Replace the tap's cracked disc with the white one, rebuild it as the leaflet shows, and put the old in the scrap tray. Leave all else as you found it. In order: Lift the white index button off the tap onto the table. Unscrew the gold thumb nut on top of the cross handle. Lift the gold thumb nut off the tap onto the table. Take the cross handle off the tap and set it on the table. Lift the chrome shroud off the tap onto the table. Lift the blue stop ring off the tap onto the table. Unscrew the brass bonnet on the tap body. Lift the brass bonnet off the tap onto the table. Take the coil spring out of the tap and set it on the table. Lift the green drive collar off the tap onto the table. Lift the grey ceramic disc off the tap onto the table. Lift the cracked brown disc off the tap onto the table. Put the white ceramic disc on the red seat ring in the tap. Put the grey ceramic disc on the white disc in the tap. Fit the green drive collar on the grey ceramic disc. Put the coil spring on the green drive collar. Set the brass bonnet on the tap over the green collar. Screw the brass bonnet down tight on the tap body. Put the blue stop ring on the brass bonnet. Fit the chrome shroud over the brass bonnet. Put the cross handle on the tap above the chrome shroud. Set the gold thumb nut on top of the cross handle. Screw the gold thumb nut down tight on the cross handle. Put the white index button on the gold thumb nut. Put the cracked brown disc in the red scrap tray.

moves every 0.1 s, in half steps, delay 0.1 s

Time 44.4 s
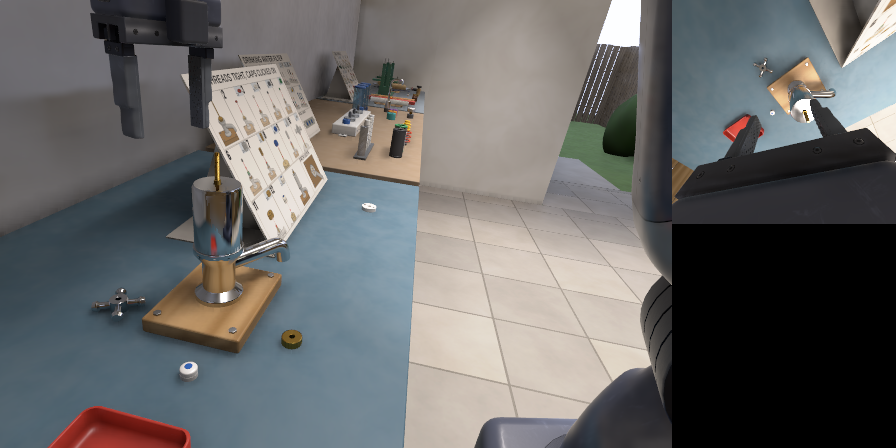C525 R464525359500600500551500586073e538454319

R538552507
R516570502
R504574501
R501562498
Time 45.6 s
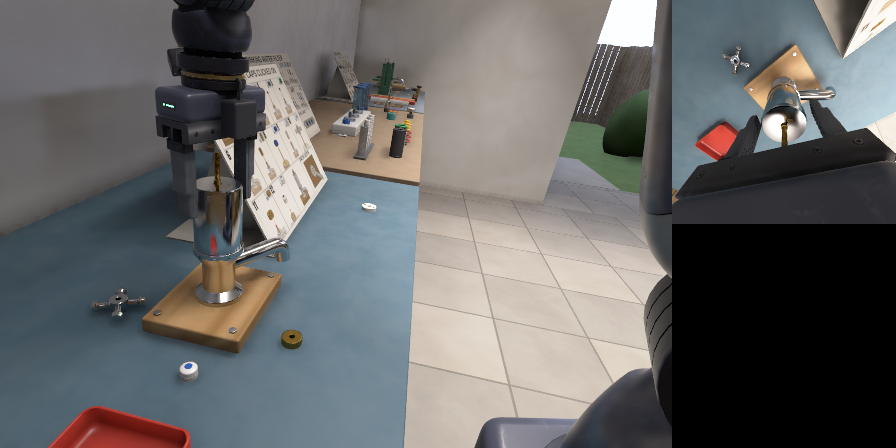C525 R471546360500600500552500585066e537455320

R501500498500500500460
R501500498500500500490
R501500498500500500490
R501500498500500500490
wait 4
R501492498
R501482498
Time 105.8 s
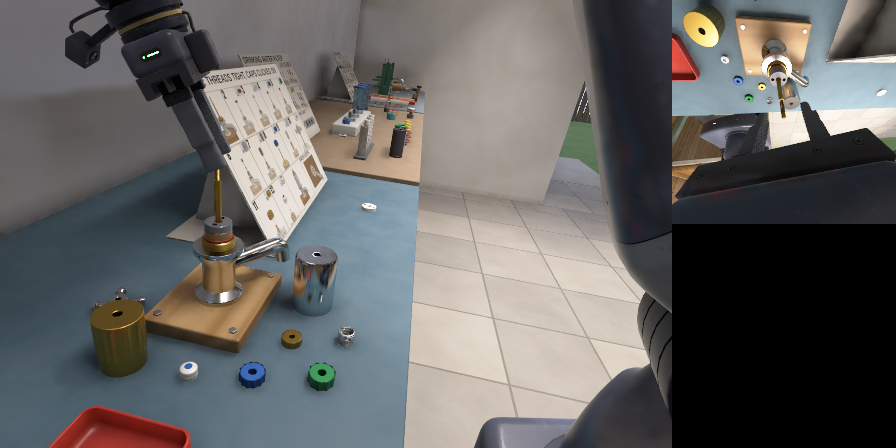C525 R472536360542590506485500599048e522464323

R503532500
hold
R500502500
hold
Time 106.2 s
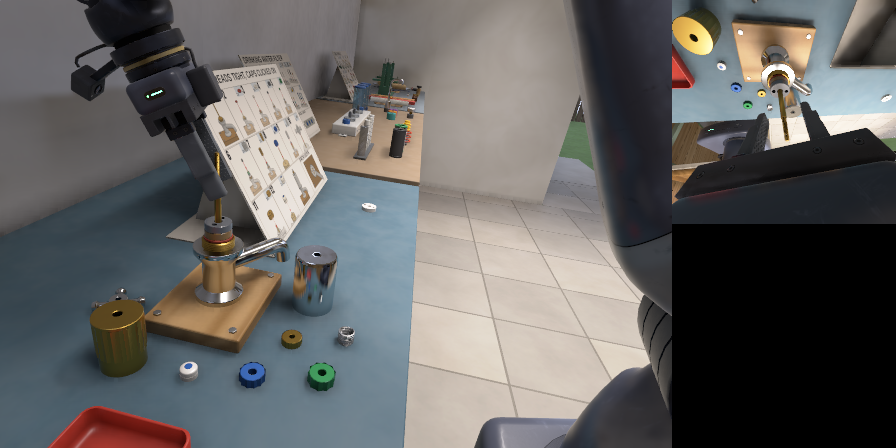C525 R472540360542591506485500599048e521465323

hold
R503516500
R504534501
R504542501
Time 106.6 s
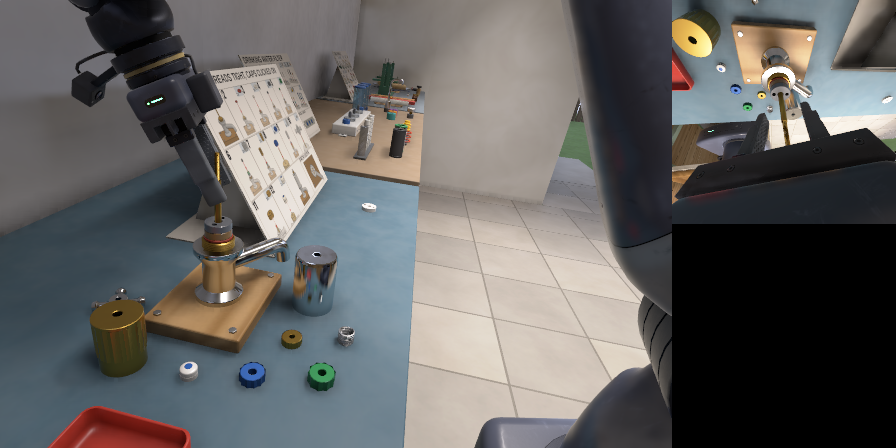C525 R472543360542591506484500599048e521465323

R502542501
R501532498
R501522498
hold
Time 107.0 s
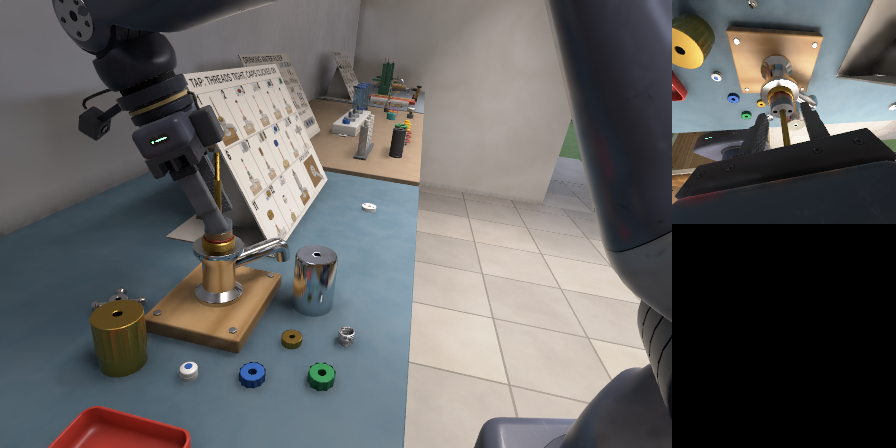C525 R472552361542591506485500599048e518467324

R503502500
R503498500500500500460
R502498501500500500460
R500498500500500500460
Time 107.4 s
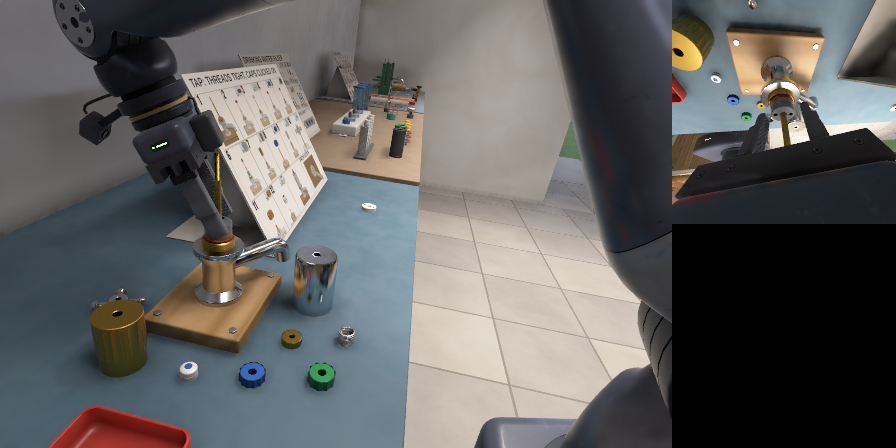C525 R473552361542591506485500599038e518467324

R501500498500500500462
hold
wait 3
R502484501
R502464501
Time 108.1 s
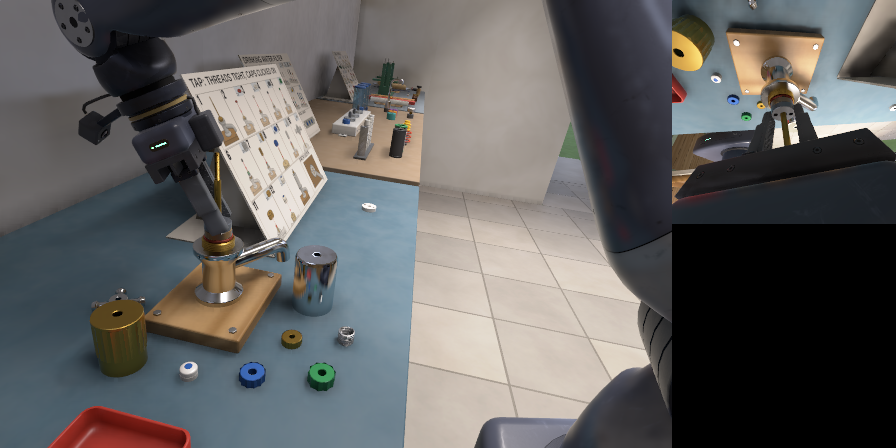C525 R472552361542591506485500599030e518467324

R502436501
R502414501
R500402500
R498406503
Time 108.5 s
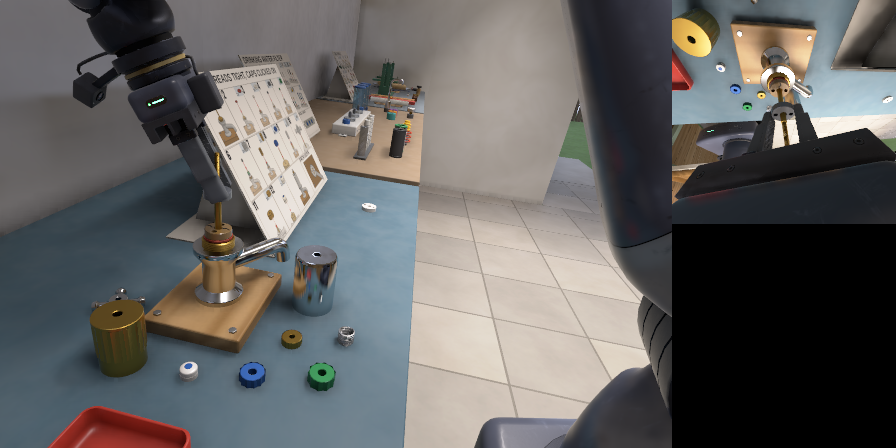C525 R473539361542591506485500599030e521464323

R483424512500498503500
R463446524501496506500
R439484539497490510500
R423520549496482515500
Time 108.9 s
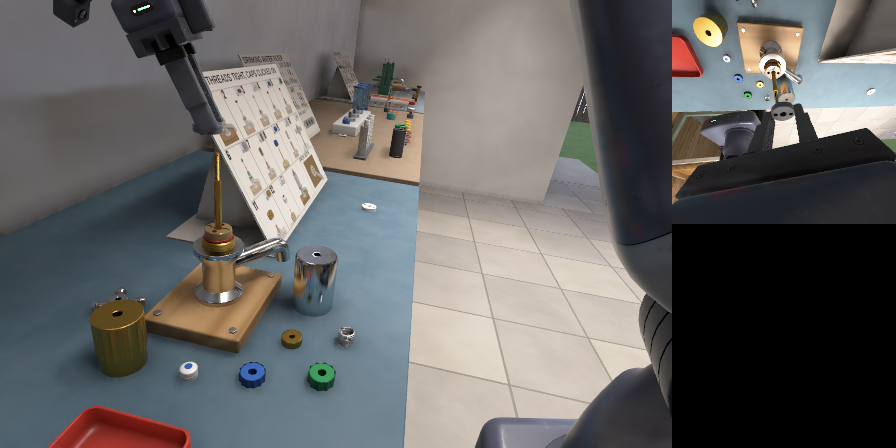C525 R468523363540592507483500599030e521465323

R424554547496478515500
R439578539497478513500
R456594529499478507500
R471598521500478503500
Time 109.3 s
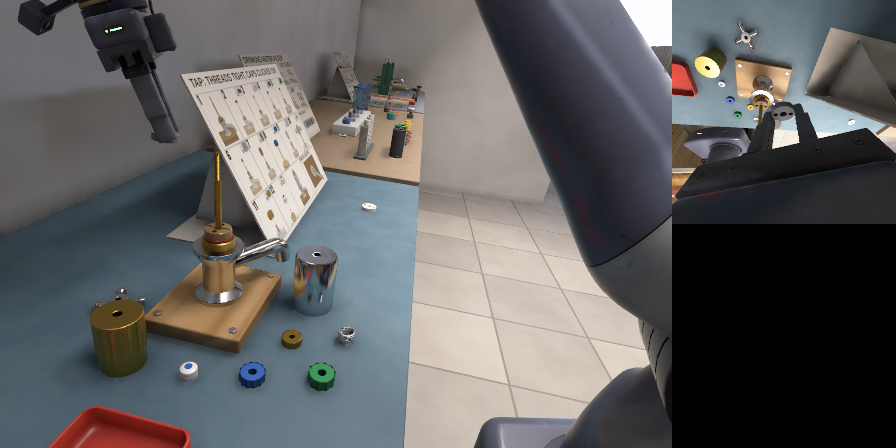C525 R453532372530595509469501595030e511476330

R480604515502476497500
R489606511505476491500
R494602508507478488500
R499602507508482486500
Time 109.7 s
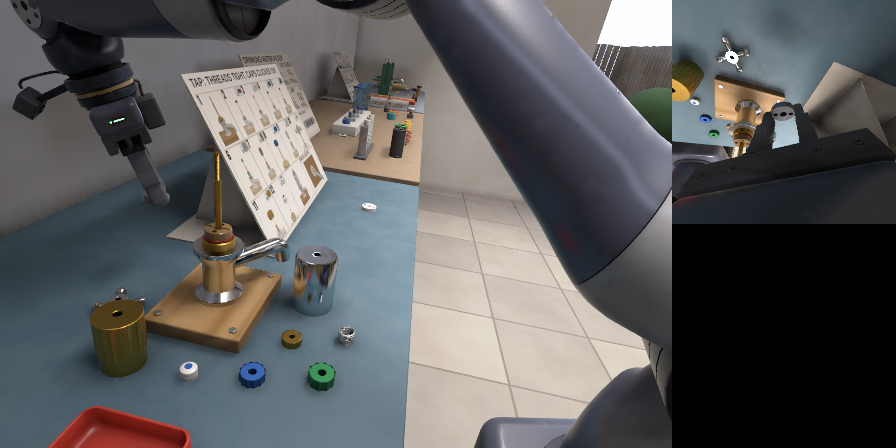C525 R448554376530594515453500588030e504484332

R502598504507488491500
R502586501504492495500
R502560501
R503532500
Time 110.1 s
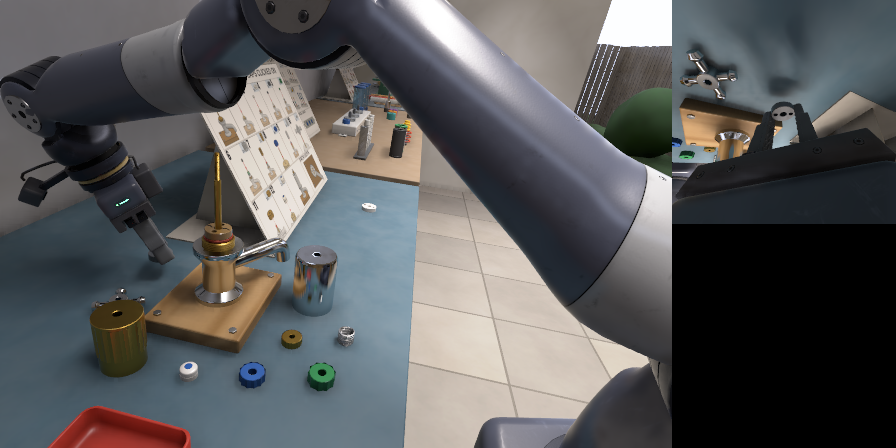C525 R447578377536590523444501583030e498495332

R503512500
hold
hold
hold
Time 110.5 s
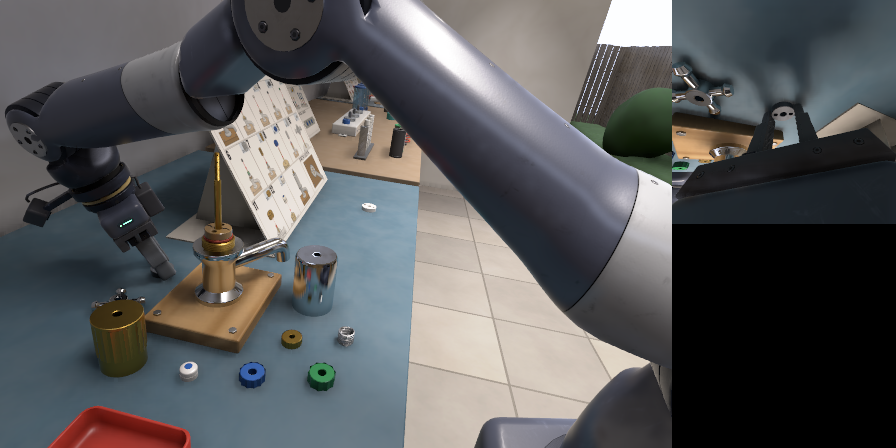C525 R447580377535591524444500583030e497495333

R501502498
hold
R501502498500500500500
hold
hold
R501502498500500500513
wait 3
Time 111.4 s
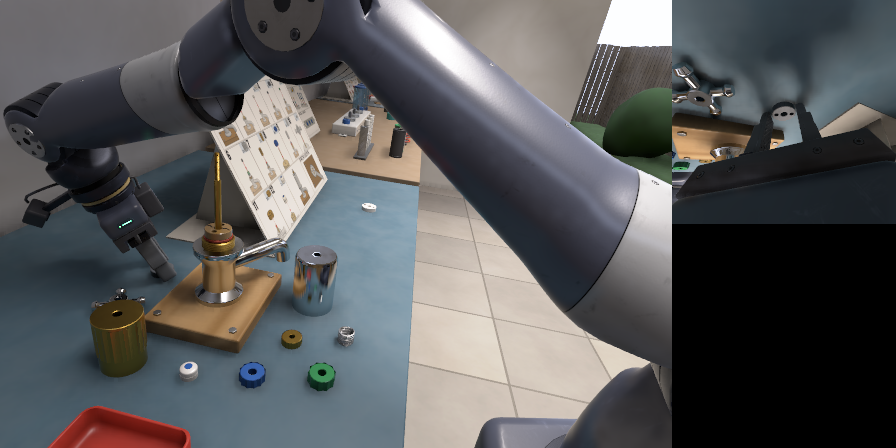C525 R447580377535590524444500583043e497495332

R500486503
R500458503499502502500
R501424498496506505505
R504400495494510511500
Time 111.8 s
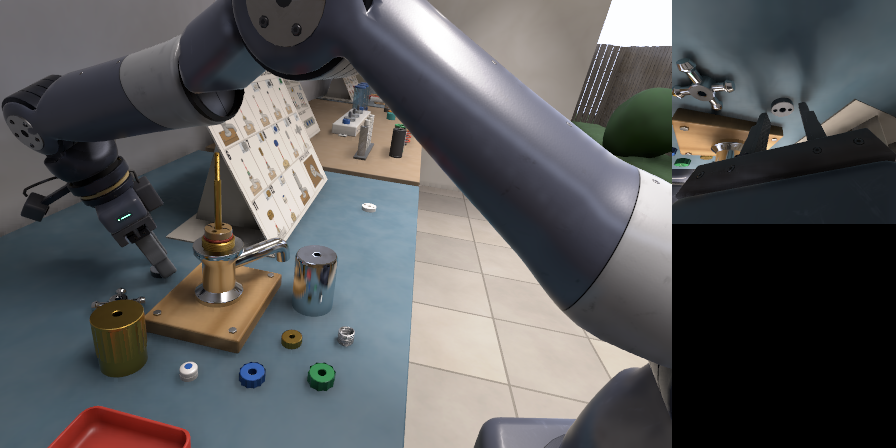C525 R447574377535591523445500584043e499491332

R506390492493516515500
R509390492492522514500
R513390487494524511500
R520388485498524506500
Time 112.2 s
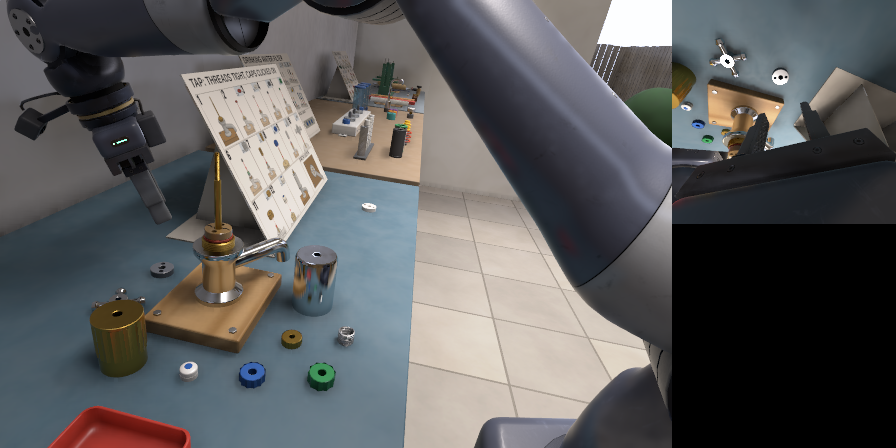C525 R448551376528595514457500590048e507480331

R532392479500522500500
R545402472501522493500
R564416461501524488500
R580442451502522484500
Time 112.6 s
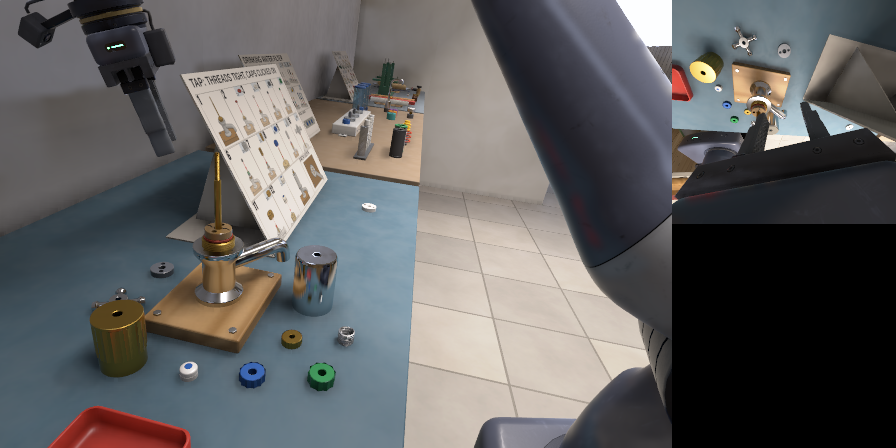C525 R455531371530595509471500596048e512474329

R580478451502518484500
R565520460503512487500
R543560475
R520592488
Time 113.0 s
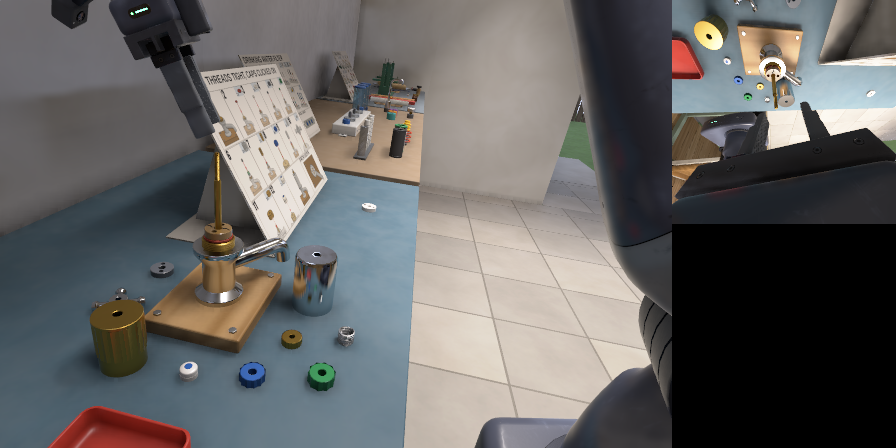C525 R471527361541591507485500599048e523463322

R505606497
R501604498
R503582500500500500500
R503552500
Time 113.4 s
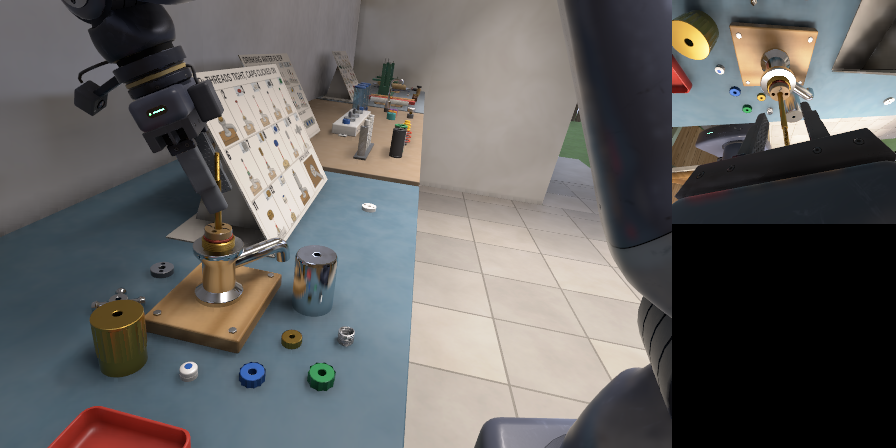C525 R473550361542591506485500599048e518467324

R500524500
R501508498
hold
hold
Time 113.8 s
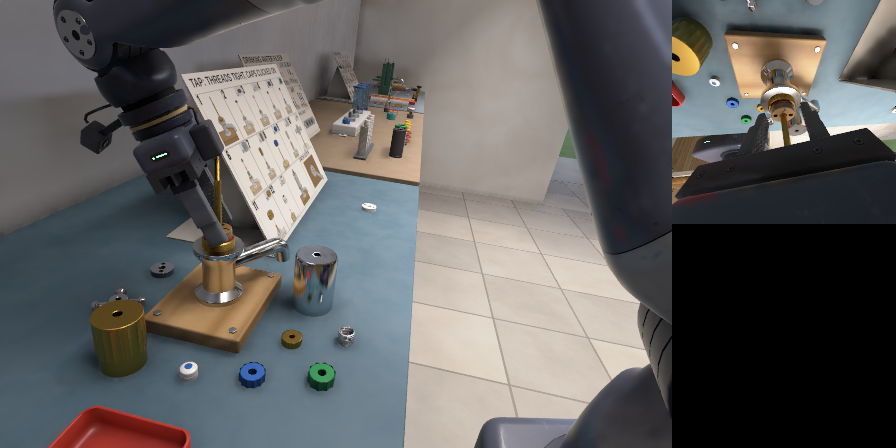C525 R473555360542591506485500599048e518468325

R502498501500500500487
hold
hold
hold
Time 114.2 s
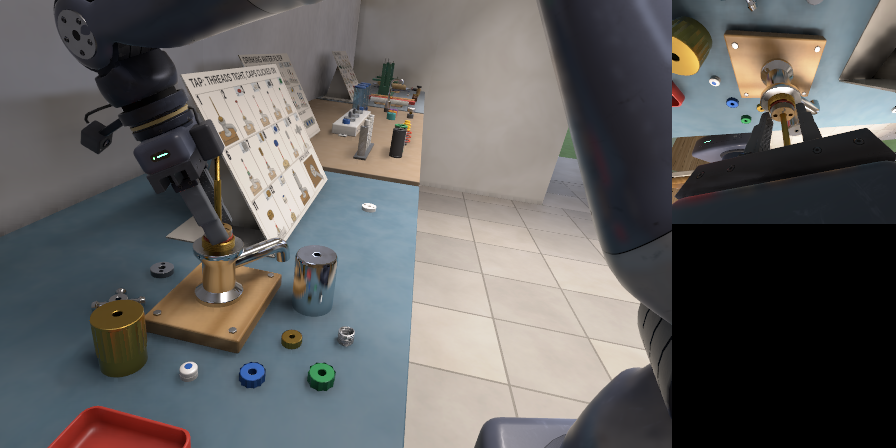C525 R473555361542591506485500599035e517468325

hold
R501496498
R501492498500500500485
R502492501
R502492501
R503492500
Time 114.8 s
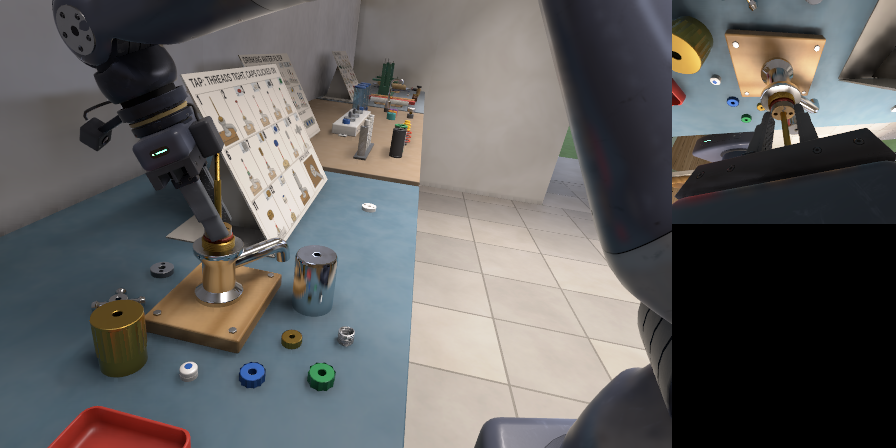C525 R473553361542591506485500599030e518468325

R503468500
R500428500
R500424500
R502458501
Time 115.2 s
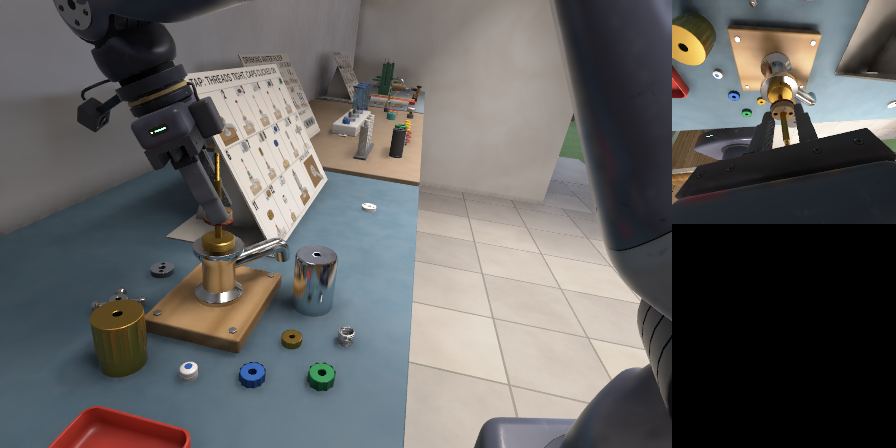C525 R472543361542591506485500599030e521465323

hold
hold
hold
hold
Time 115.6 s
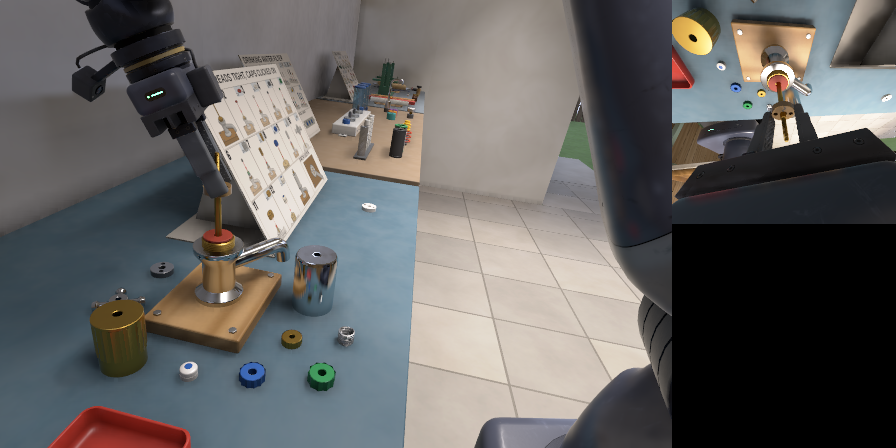C525 R473541361542590506485500599030e521465323

R500484500
R500464500
R502436501
R505420504
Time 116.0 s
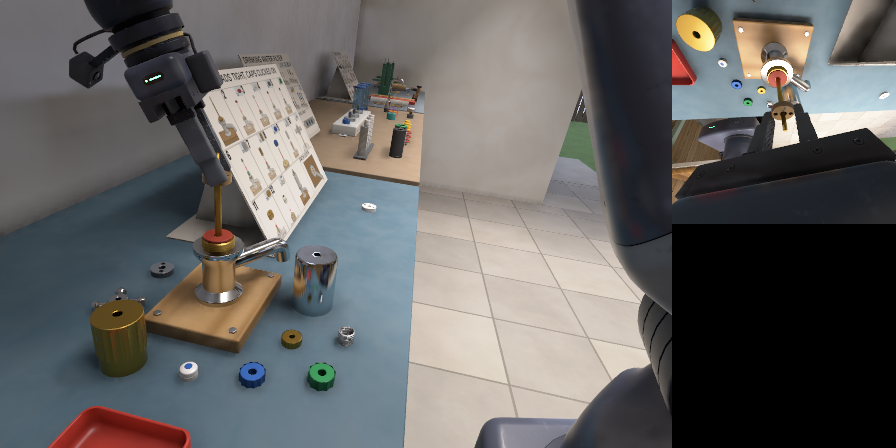C525 R472533361542591506485500599030e522464323

R518428519500496500500
R535448540500490500500
R548470558500478500500
R556486567500468500500
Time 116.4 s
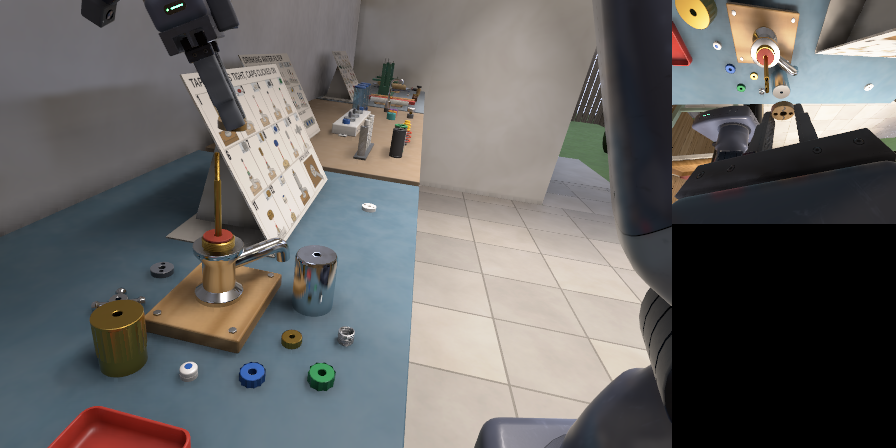C525 R477522367541591509479500598030e526461323

R552498564501464498500
R547504557501462498500
R542508553500462500500
R540512552500462500500
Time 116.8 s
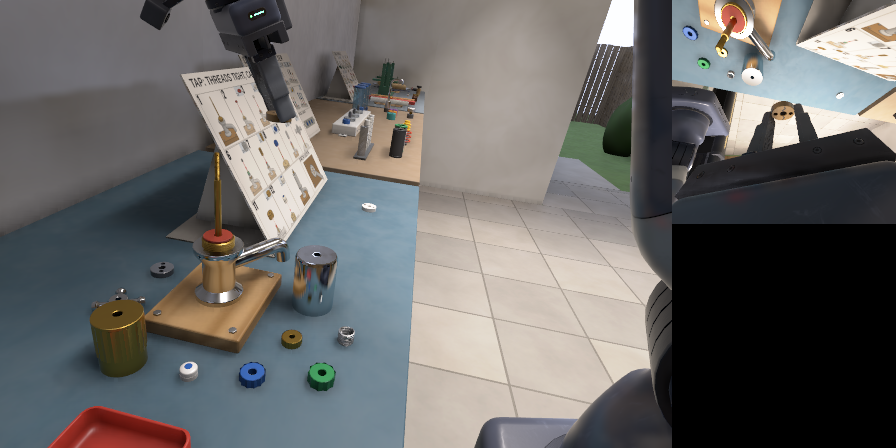C525 R488522380538591519453500588030e534457324

R540520552502462501500
R538524548502462501500
R537530547500462500500
R534536544500462500500
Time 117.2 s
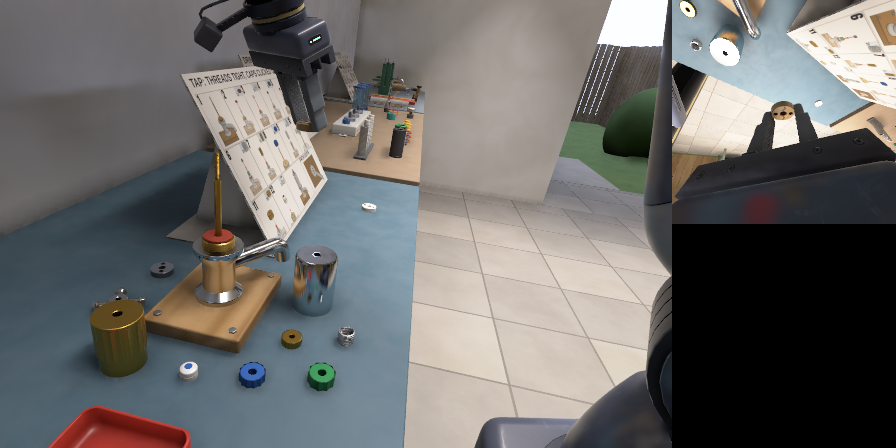C525 R496527392530591530430500571030e541454324

R529542541500464500500
R526546535502464501500
R522552530502462501500
R520556526500462500500
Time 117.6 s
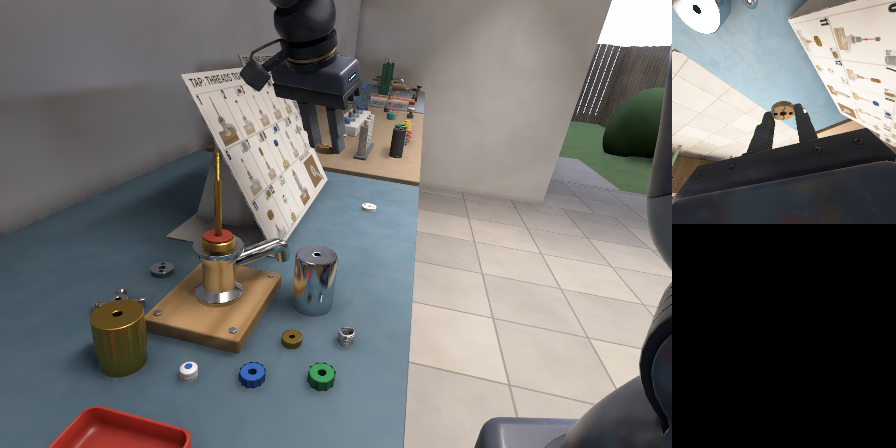C525 R502537401521591537413500549030e545453325

R517560524500462500500
R515562520500462500500
R510562513500462500500
R507566511499462502500
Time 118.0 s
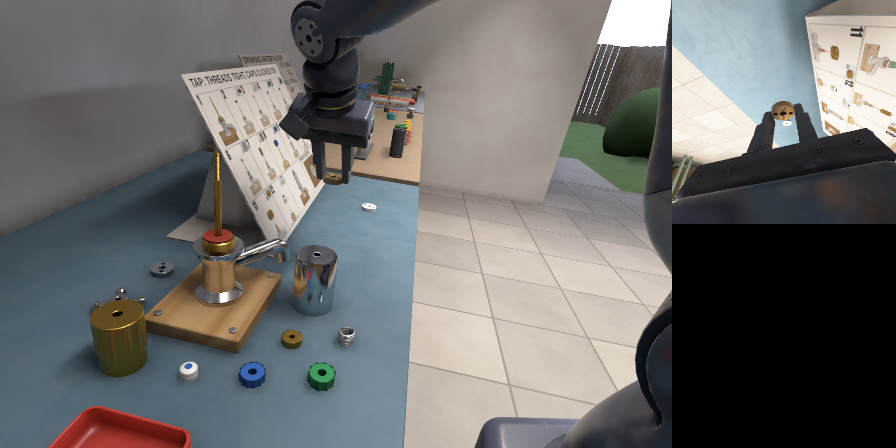C525 R505552406508591542402501518030e547454328

R505576509499464502500
R505586509502466501500
R503592505502476501500
R502586501500486500500
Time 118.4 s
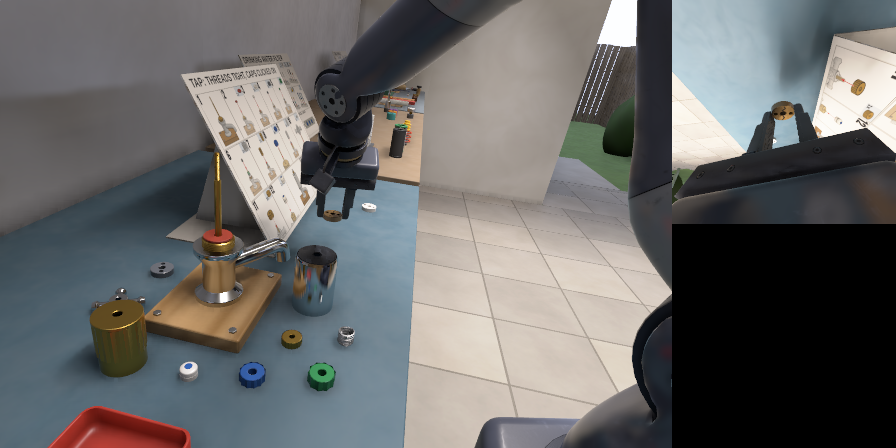C525 R506568408498591542400500496030e545457334

R501562498
R500536497
R500514497
hold
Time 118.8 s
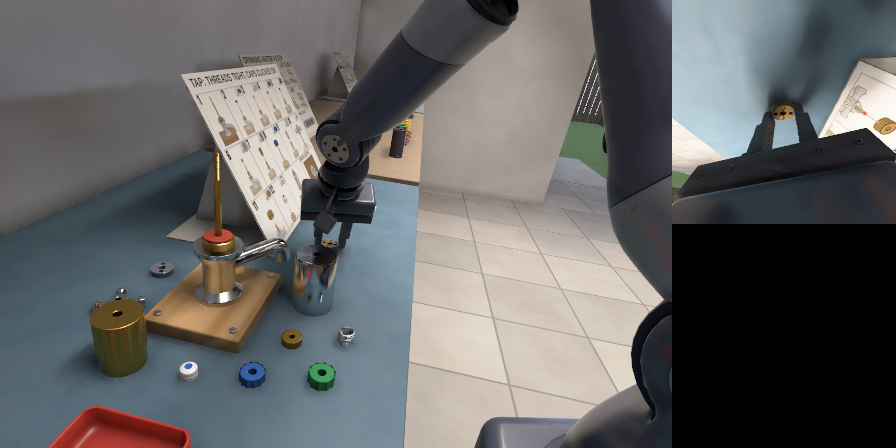C525 R506580408497591542400500492030e540462341

hold
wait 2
R502496501
hold
hold
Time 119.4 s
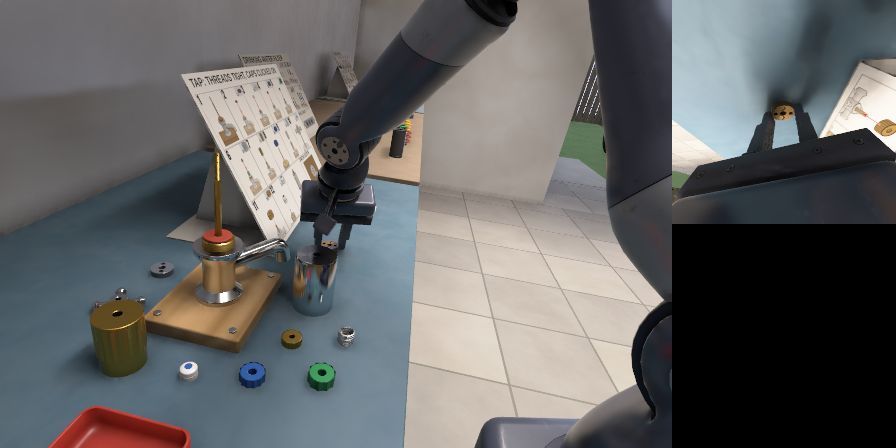C525 R506580408497591542400500492030e540462341

hold
R501500498500500500513
hold
hold
hold
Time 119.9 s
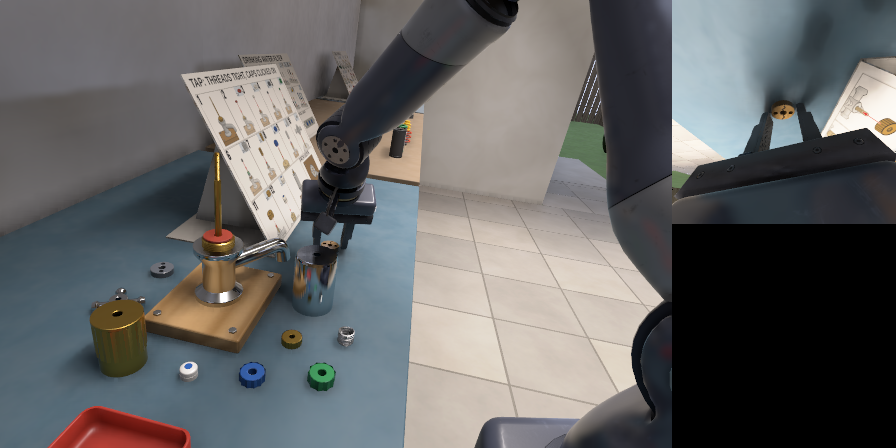C525 R506580408497591542400500492043e540462341

R500494500
R500484500
R505468509500500500505
R513450526500502500500
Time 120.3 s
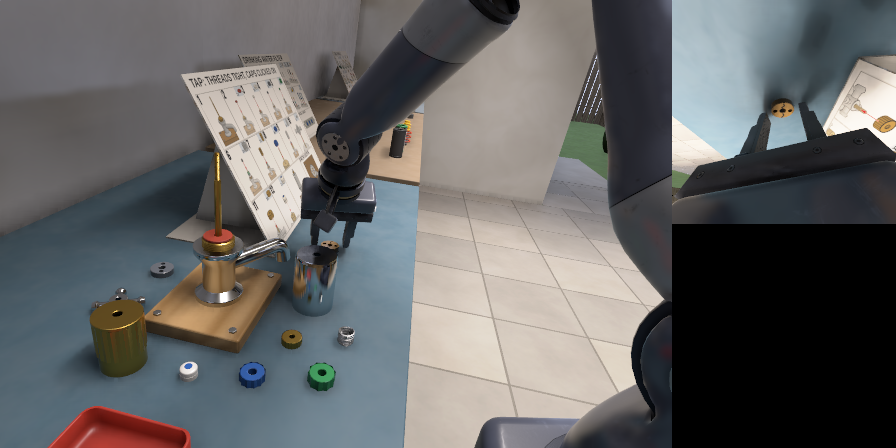C525 R506578408497591542400500492043e542461340

R522448550500506500500
R531460573502512501500
R539476587500514500500
R539486592500514500500
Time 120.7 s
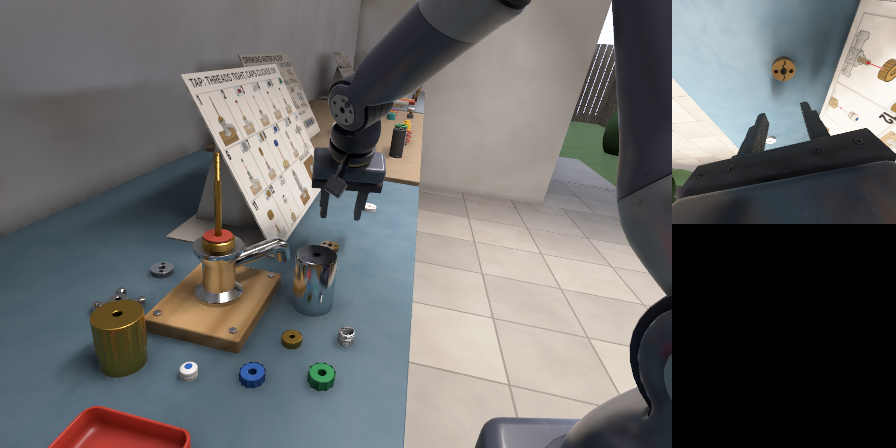C525 R511569419499591542400500497048e545460341

R541492596500514500500
R541496593500514500500
R541502593502514501500
R541510591503514500500
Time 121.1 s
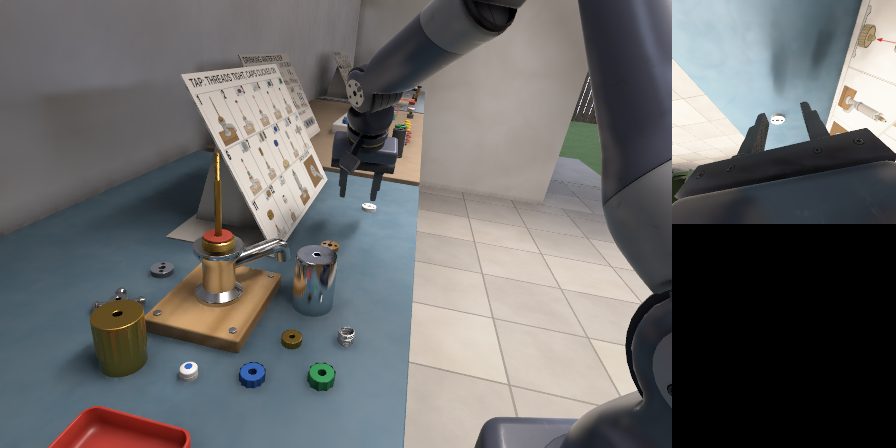C525 R519567439503591541400500507048e547467352

R536522580501512498500
R527536559501508498500
R517536536
R507522513
